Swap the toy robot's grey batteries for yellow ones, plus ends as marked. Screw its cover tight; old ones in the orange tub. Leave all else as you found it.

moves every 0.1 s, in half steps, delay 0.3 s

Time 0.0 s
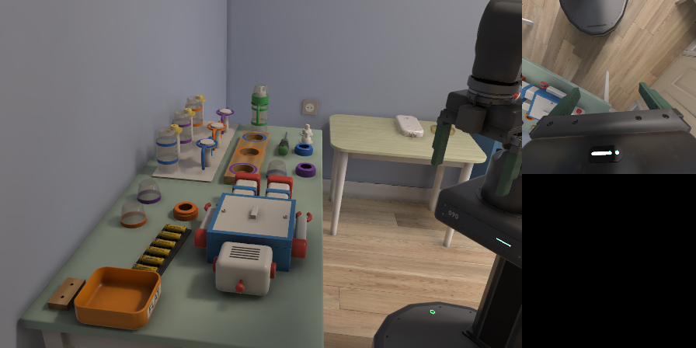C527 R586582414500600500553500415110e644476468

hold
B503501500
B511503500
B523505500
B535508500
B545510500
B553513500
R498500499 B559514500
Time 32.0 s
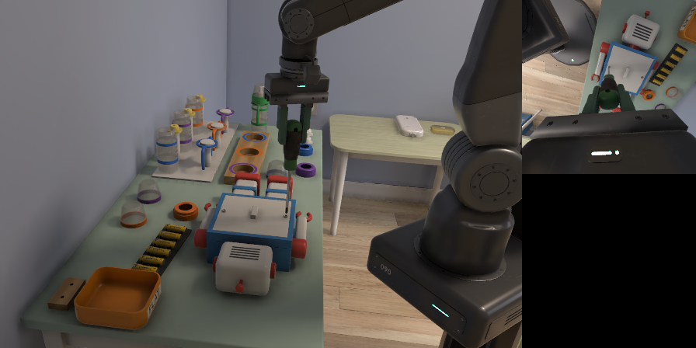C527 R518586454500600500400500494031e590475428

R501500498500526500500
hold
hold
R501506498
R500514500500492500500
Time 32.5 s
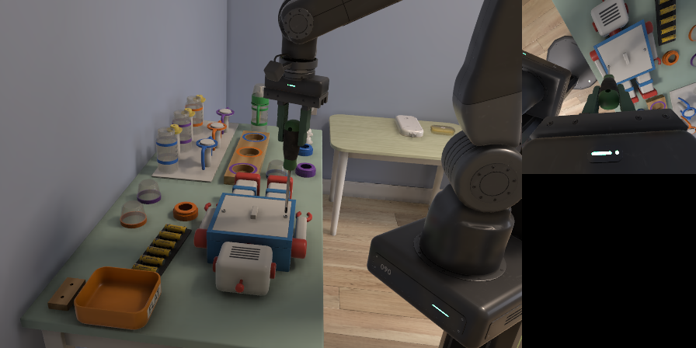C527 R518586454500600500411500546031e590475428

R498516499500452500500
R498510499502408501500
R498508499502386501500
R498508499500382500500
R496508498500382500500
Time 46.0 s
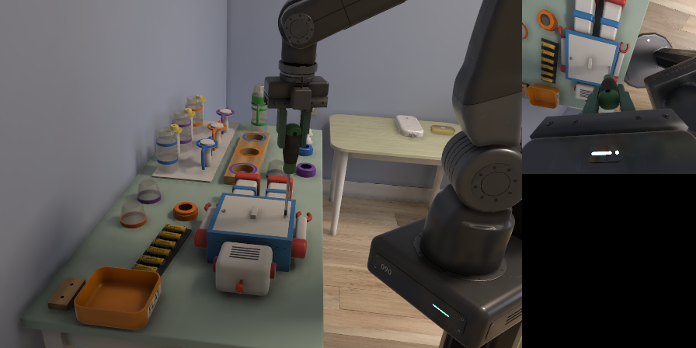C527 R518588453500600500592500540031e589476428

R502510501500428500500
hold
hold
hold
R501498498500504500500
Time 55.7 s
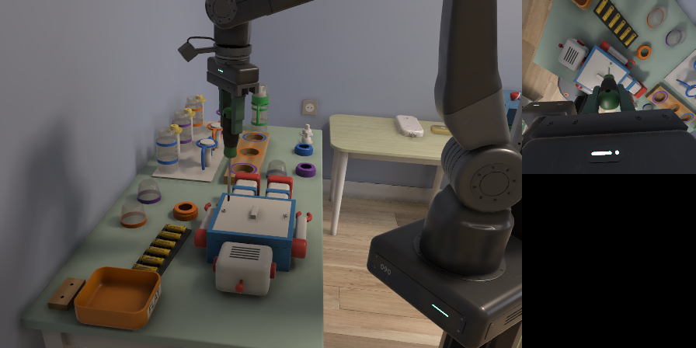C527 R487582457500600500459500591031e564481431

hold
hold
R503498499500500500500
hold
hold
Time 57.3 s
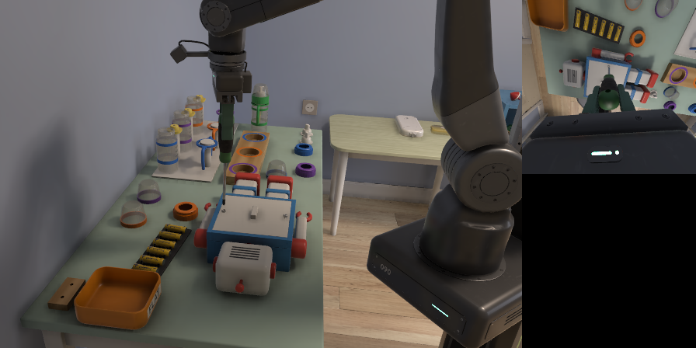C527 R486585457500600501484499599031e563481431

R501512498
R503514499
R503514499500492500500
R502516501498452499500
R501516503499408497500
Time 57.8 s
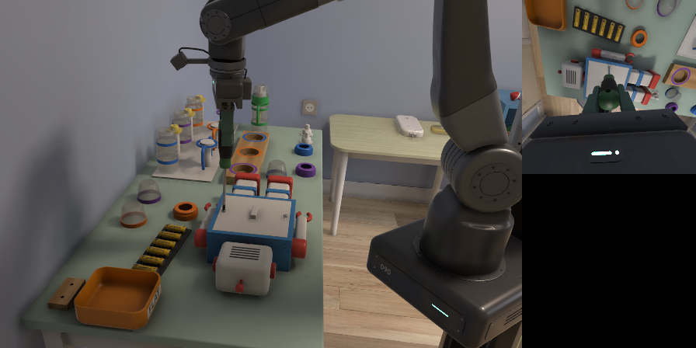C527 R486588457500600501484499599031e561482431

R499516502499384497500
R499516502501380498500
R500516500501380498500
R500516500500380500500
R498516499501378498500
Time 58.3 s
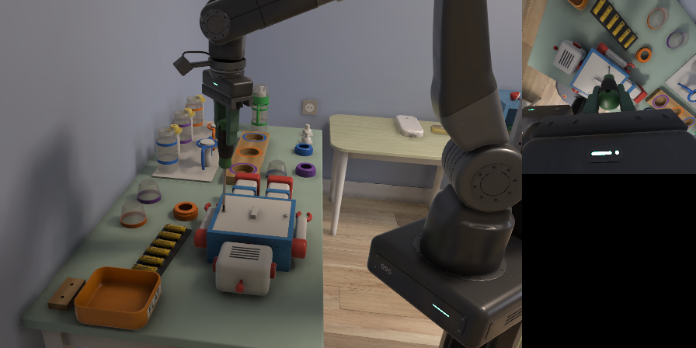C527 R485588458500600500426500567031e560482432

R498514499501378498500
R499514497501378498500
R500512496500380500500
R500512496501380498500
R500512496501378498500
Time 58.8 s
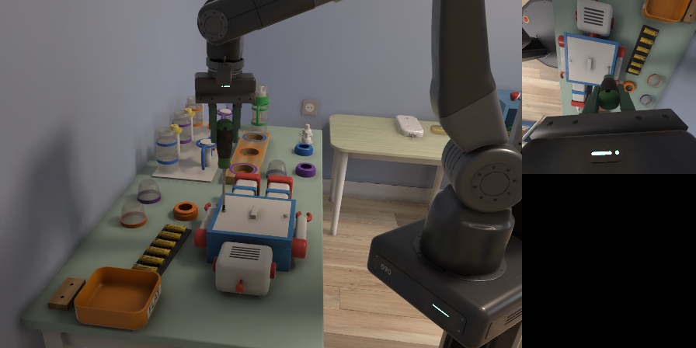C527 R485589458500600500406500465031e560483432

R502512496500378500500
R502512496500380500500
R502512496500380500500
R503512495501378498500
R505512496501378498500
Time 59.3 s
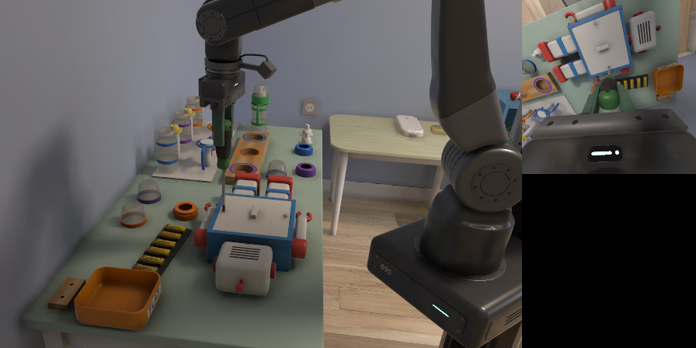C527 R484589457499600500489500401031e560483431

R505512496500380500500
R505512498500380500500
R505512498500378500500
R505512498501378498500
R504512497501380498500
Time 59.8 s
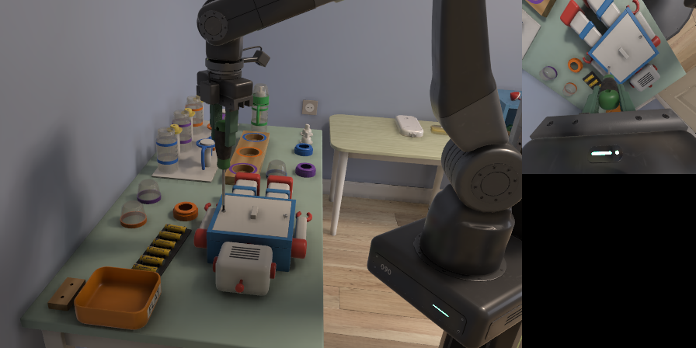C527 R485589457499600500583501445031e560482431

R504512500501380498500
R504512500500378500500
R504512500500378500500
R504512500500388500500
R502512501500428500500
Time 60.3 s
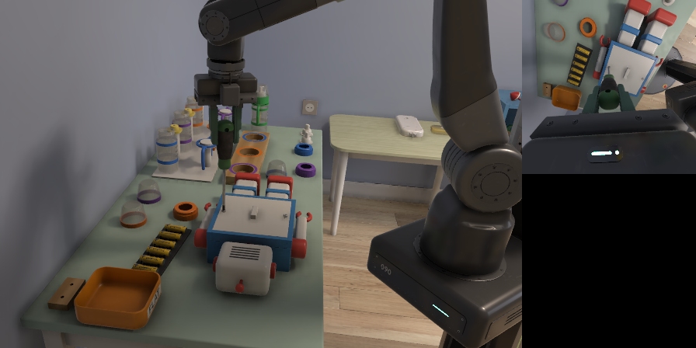C527 R485589457500600500587500550031e561482431

R503512499
hold
hold
R501498498499504497500
R501486498498516499500
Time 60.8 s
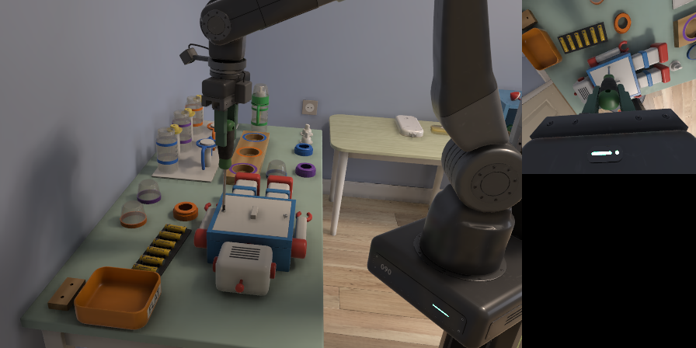C527 R486589457499600500539500592031e561482431

R503482499500550500500
R502488501500586500500
R500496500500606500500
R500500500500614500500
R502498501500616500500
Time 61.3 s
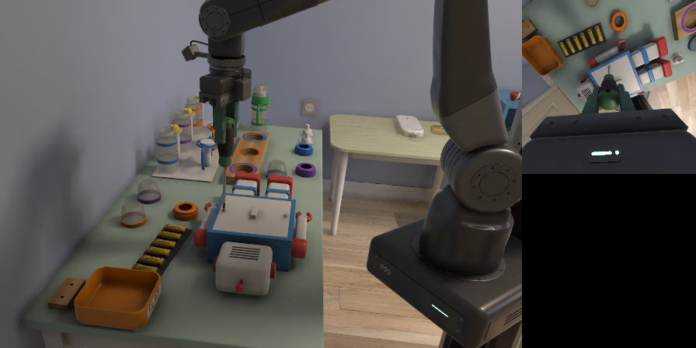C527 R486586457500600500561500579031e562482431

R502498501500618500500
R502498501500618500500
R503500499500618500500
R503498499500618500500
R500498500500618500500
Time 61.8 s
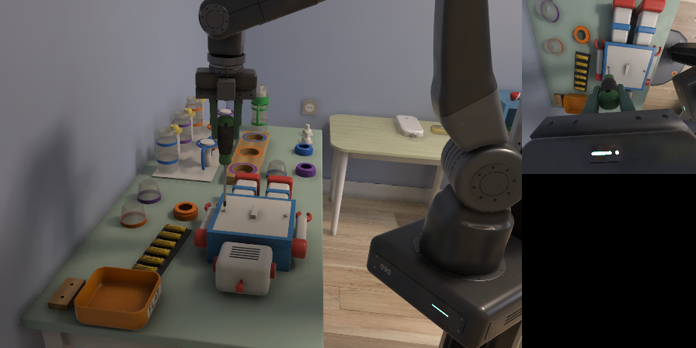C527 R485586457500600500599500486031e562482431

R500498500500618500500
R502500501500618500500
R503498499500618500500
R503498499500618500500
R501498498500618500500
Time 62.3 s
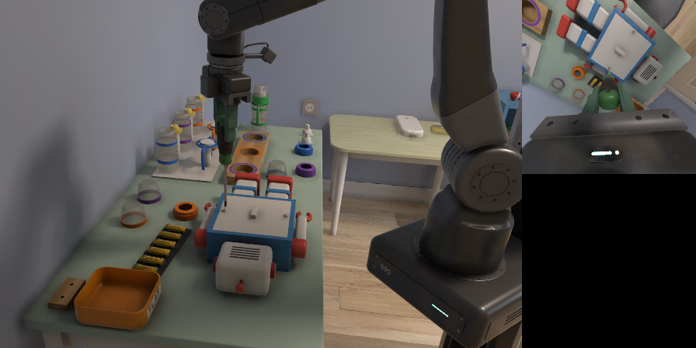C527 R485586458500600500534500406031e561482431

R502500501500618500500
R502498501500618500500
R503498499500620500500
R502498496500620500500
R501500498500618500500
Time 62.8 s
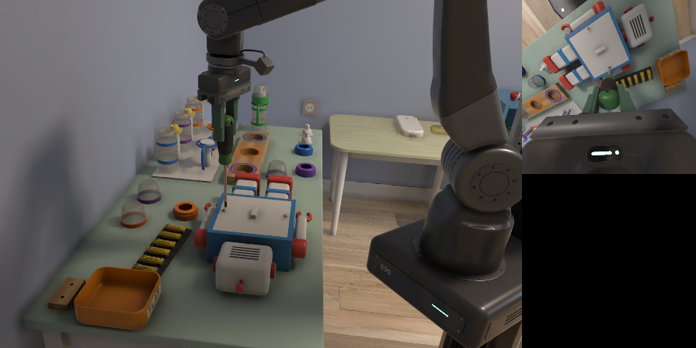C527 R485587458500600500433501426031e561482432

R503498499500618500500
R503498499500610500500
R503498499499570502500
hold
R503498499502504501500
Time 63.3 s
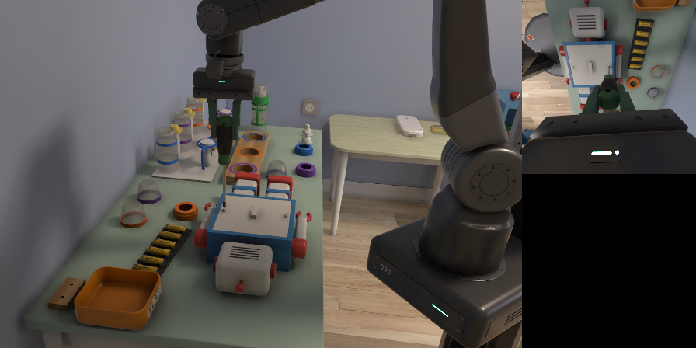C527 R485586458501600500403501525031e561482432

hold
hold
R502506496
R502514496500492500500
R501514498500452500500
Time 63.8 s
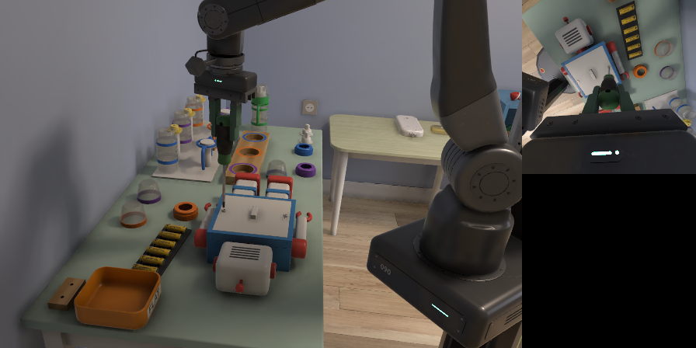C527 R485586458500600500411500545031e561482432

R500510500500408500500
R501506498498388499500
R499506497498382499500
R499506497498380499500
R500506496498380499500
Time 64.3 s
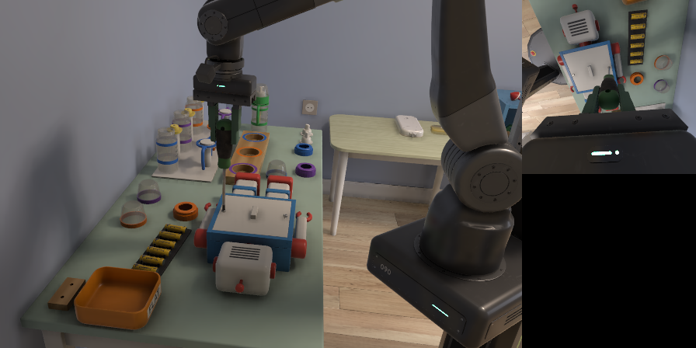C527 R485589458500600500400500502031e560482432

R502506496500382500500
R502506496500382500500
R502506496498380499500
R502506496498380499500
R503506495498382499500
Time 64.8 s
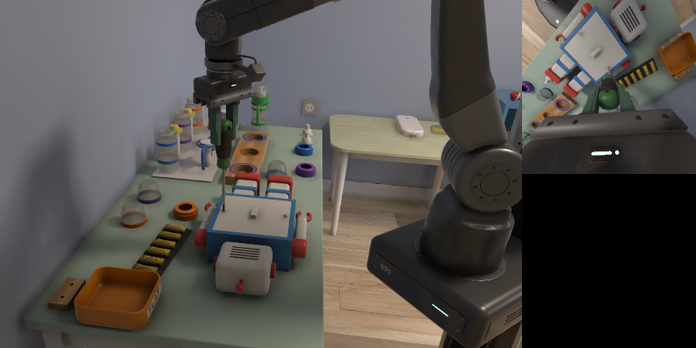C527 R484588457500600501451501413031e560483431

R503506495500382500500
R505506496500380500500
R505506496498380499500
R504506497498382499500
R504506497498382499500
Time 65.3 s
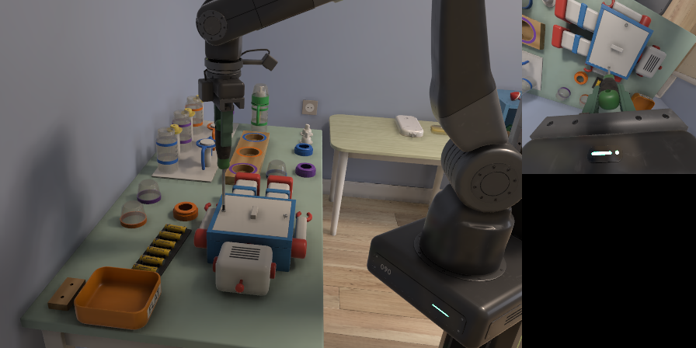C527 R484588457500600501555501416031e560482431

R505506498500380500500
R505506498500380500500
R505506498500382500500
R504506500498382499500
R504506500498380499500
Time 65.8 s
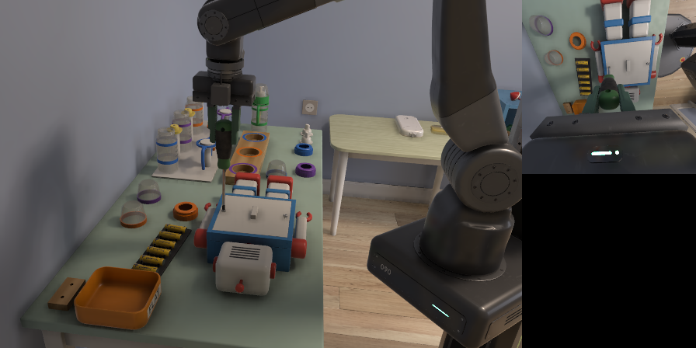C527 R485588456499600500600501510031e561482431

R504506500500388500500
R503506499500430500500
R501506498498472499500
hold
hold
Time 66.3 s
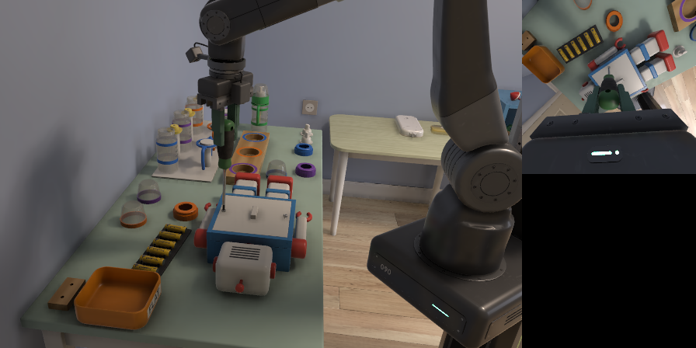C527 R486588457499600500544500590031e561482431

R503494499500508500500
R503484499500518500500
R503482499500550500500
R500490500500586500500
R500498500500606500500
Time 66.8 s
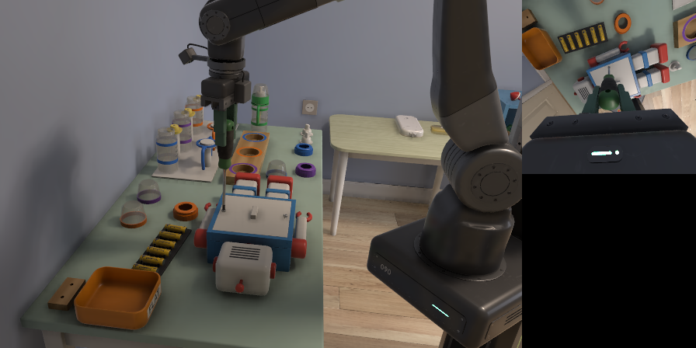C527 R485588457500600500542500591031e562482431

R502500501500614500500
R503498499500618500500
R503498499500618500500
R502498501500618500500
R502498501500618500500
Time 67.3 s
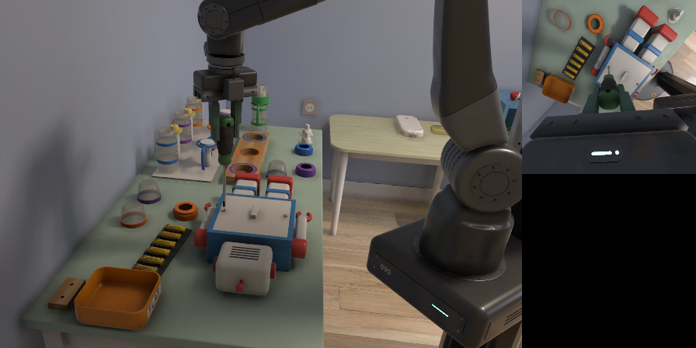C527 R485586457500600500596500529031e562482431

R502498501500618500500
R501498498500618500500
R501498498500618500500
R503498499500618500500
R502498501500618500500
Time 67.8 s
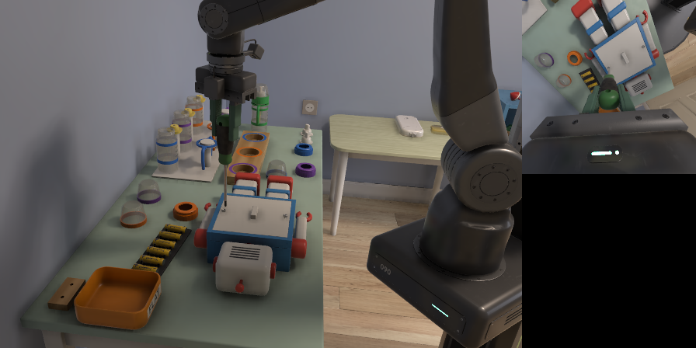C527 R485586457500600500570500429031e562482431

R502498501500618500500
R503500499500618500500
R503500499500618500500
R501498498500618500500
R501498498500618500500
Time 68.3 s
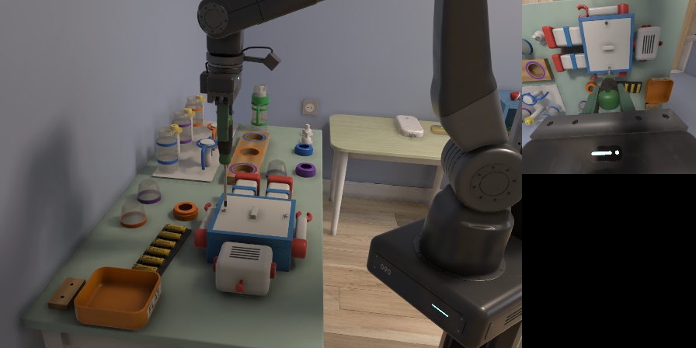C527 R485586458500600500469500405031e561482431

R503498499500618500500
R503498499500618500500
R503498499500618500500
R501498498500610500500
R501498498500570500500
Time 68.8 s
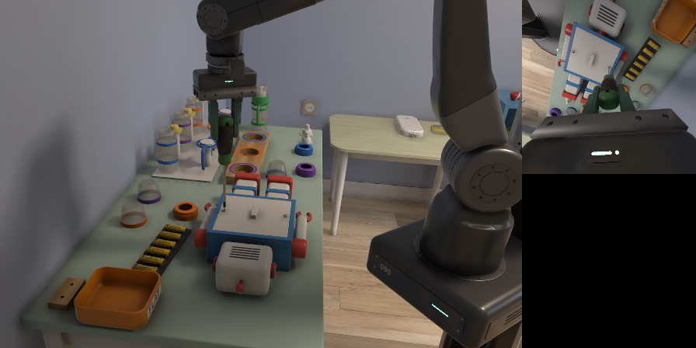C527 R485586458500600500402500483031e561482431

R503498499500528500500
R503498499
hold
R501500498
R503506499
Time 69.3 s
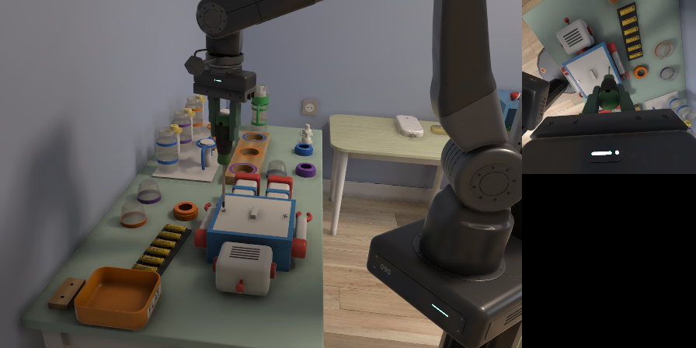C527 R485586458501600499411501545031e561482432

R502514501502492501500
R500514500501452503500
R501510498501408503500
R501506498499386502500
R499506497500382500500
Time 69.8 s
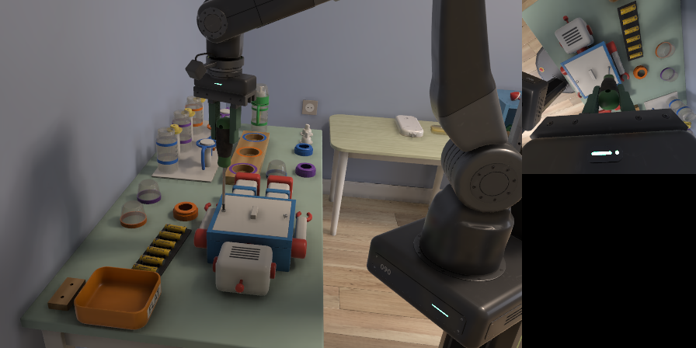C527 R485588458500600500405500532031e560482432

R499506497500380500500
R500506496500380500500
R500506496500382500500
R500506496498382499500
R502506496498380499500
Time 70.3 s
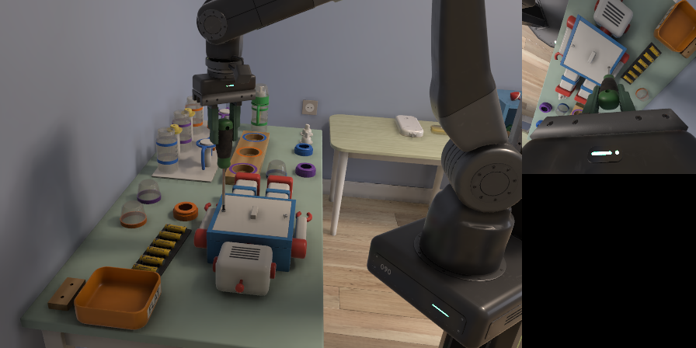C527 R484588458500600500426500433031e560482432

R503506495498380499500
R503506495498380499500
R503506495498380499500
R505506496498382499500
R505506496498382499500
